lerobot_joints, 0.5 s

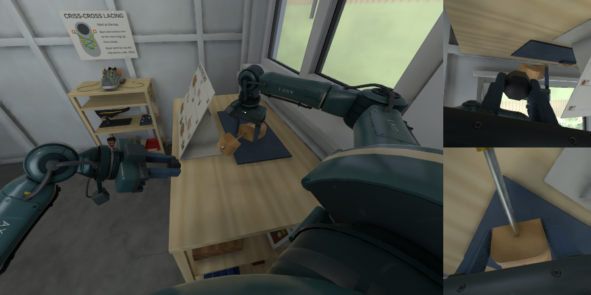R joints 82 74 -79 93 -95 93 -87, 449 -456 865, 3 -5 -100, 96 27 1, 69. L joints 55 11 -54 100 -97 66 142, 403 -146 931, -10 -85 -51, 96 -21 16, 32. Torso joints 291. Base. Head -39 39. Camera 96 -54 1230, 60 -49 -63, -63 -78 0
{"right_j1.pos": 81.8, "right_j2.pos": 74.2, "right_j3.pos": -78.7, "right_j4.pos": 93.1, "right_j5.pos": -95.3, "right_j6.pos": 92.9, "right_j7.pos": -87.2, "right_grip.pos": 63, "left_j1.pos": 55.3, "left_j2.pos": 11.2, "left_j3.pos": -53.6, "left_j4.pos": 99.6, "left_j5.pos": -96.9, "left_j6.pos": 65.8, "left_j7.pos": 141.9, "left_grip.pos": 29, "t1.pos": 291.5, "forward.pos": 0.0, "left.pos": 0.0, "turn_left.pos": 0.0, "pan.pos": -38.9, "tilt.pos": 39.1}

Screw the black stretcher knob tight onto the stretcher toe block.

{"right_j1.pos": 82.3, "right_j2.pos": 79.1, "right_j3.pos": -76.6, "right_j4.pos": 113.2, "right_j5.pos": -91.7, "right_j6.pos": 97.4, "right_j7.pos": -51.9, "right_grip.pos": 54, "left_j1.pos": 43.1, "left_j2.pos": 9.2, "left_j3.pos": -47.8, "left_j4.pos": 97.7, "left_j5.pos": -89.8, "left_j6.pos": 54.7, "left_j7.pos": 144.2, "left_grip.pos": 0, "t1.pos": 291.8, "forward.pos": 0.0, "left.pos": -0.1, "turn_left.pos": 0.0, "pan.pos": -38.9, "tilt.pos": 39.1}
